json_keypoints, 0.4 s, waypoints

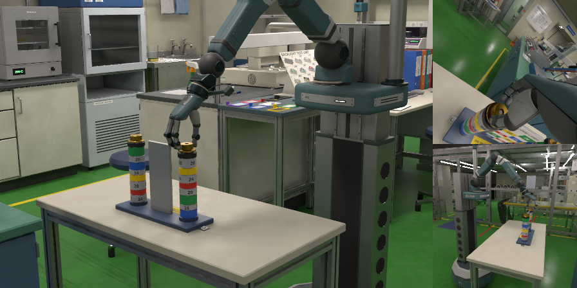R 686 -43 241, -1 0 -100, 100 -9 -1, 38, tips 19 18 125, 21 71 125, 4 71 125. Base. Camera 1730 1158 593, -68 -70 -22, -72 70 -1
{"arm": {"points": [687.3, -43.3, 360.7, 657.4, -40.7, 241.0, 715.1, -46.0, 240.5], "thumb": [19.0, 17.8, 125.0], "index": [21.2, 70.8, 125.2], "middle": [3.8, 70.6, 125.2]}, "base": [0.0, 0.0, 0.000]}

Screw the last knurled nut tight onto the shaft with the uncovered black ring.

{"arm": {"points": [671.0, -22.8, 361.0, 651.7, -21.6, 241.1, 689.8, -24.0, 241.0], "thumb": [15.8, 38.2, 121.0], "index": [21.0, 70.1, 125.2], "middle": [3.9, 70.5, 124.9]}}
